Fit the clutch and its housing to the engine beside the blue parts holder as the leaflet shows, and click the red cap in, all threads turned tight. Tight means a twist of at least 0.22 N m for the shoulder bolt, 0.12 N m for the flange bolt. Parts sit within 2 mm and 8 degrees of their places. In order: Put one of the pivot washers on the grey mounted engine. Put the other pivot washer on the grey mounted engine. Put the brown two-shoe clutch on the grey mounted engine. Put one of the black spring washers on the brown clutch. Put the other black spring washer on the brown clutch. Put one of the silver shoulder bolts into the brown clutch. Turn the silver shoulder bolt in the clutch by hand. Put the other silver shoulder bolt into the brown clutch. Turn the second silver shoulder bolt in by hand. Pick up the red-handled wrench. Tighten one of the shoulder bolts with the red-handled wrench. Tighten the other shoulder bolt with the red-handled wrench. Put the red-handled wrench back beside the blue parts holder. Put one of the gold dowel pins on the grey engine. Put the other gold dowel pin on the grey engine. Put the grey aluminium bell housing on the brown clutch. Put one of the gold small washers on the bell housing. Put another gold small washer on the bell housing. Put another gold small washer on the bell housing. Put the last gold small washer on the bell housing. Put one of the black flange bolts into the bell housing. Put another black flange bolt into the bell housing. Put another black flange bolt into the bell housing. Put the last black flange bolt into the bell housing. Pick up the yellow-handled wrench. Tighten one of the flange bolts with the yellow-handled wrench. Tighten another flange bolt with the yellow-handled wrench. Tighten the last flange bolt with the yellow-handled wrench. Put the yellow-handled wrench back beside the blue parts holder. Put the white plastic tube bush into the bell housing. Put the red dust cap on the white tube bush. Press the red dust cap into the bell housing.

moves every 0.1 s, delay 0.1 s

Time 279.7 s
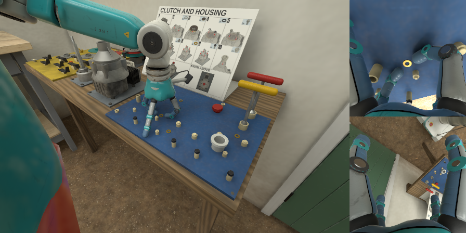C537 R600452233500600499432500573126t500427623i572500623m500572623r428500623e606425166 L491575339500600500594500466023t500518611i594500610m500482611r404500609e421500340 E547537

Lt500496501m500504501
Lt500496500m500505500
Lt500496500m500505500
Lt500496500m500505500
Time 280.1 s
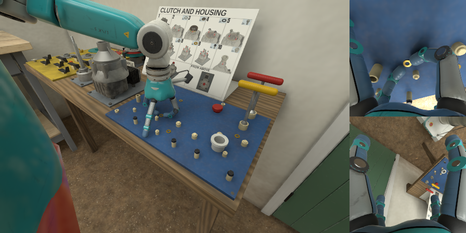C537 R600452233500600499432500573126t500427623i572500623m500572623r428500623e606425166 L491575339501600500594500466012t500513611i594500611m500487611r404500608e421500340 E547537

Lt500496500m500505500
Lt500501500m500501500
L499501499t500498498i501500499m500504497r502500502
Li498500501r505500504
Li497500503m500505497r505500504
